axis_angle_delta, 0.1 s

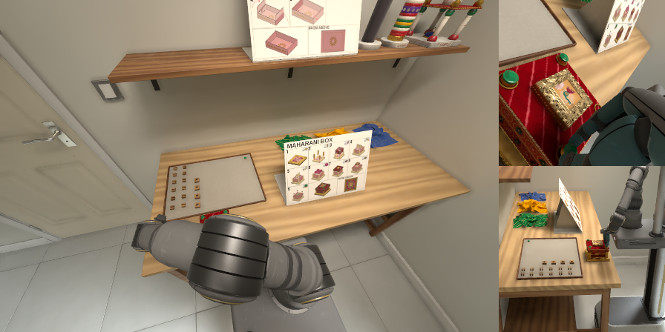R 249 254 98, 1 1 -100, 18 -98 -1, 3, tips 13 27 104, 14 48 106, 6 37 53. Base. Camera 15 142 715, 65 -15 -75, -23 -97 0

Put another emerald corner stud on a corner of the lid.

position: 0.0 0.0 -0.5; gripper: 0.0; thumb: 0.1 1.1 -0.4; index: 0.2 -1.0 -0.4; middle: 0.0 0.0 0.0
base: 0.0 0.0 0.0
